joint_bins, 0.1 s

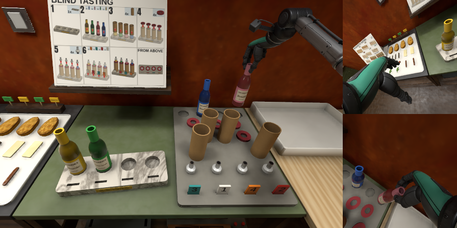R joints 87 62 -59 54 71 -69 4, 611 -571 271, 1 1 -100, 97 -26 1, 17, tips 16 30 124, 24 62 126, 6 63 125, -10 41 57, -21 40 53. L joints 79 99 -66 126 78 -62 32, 431 369 242, 0 0 -100, -100 0 0, 96, tips 15 12 123, 21 -106 124, 4 -106 125, -13 -107 122, -28 -104 102. Torso joints 270. Base. Head -22 33. Camera 126 -33 536, 72 -31 -62, -37 -93 4

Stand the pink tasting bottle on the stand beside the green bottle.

130 131 129 144 125 120 139 8 128 128 128 128 128 128 128 128 128 128 128 128 128 128 128 128 128 128 128 128 128 128 255 128 128 128 128 128 128 128 128 128 128 128 128 128 128 128 128 128 128 128 128 128
